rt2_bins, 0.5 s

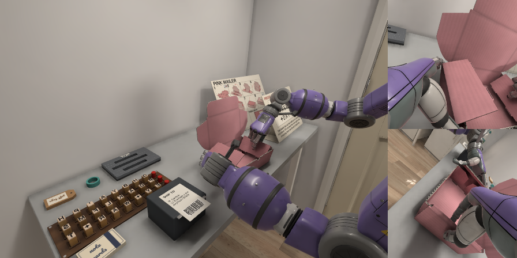R 495 -122 51, 18 0 -98, 5 100 1, 8, tips 16 31 124, 15 64 125, 6 45 63, -11 43 56. L 510 82 46, -9 -81 -58, -100 7 6, 96, tips 17 37 106, 24 -139 101, 4 -147 108, -17 -140 103. Base. Camera 177 614 449, 62 -68 -39, -73 -68 1

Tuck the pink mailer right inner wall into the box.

0 128 128 128 128 128 128 255 128 128 128 128 128 128 128 128 128 128 128 128 128 126 128 126 128 128 1 128 128 128 131 129 130 128 128 128 128 128 128 128 128 128
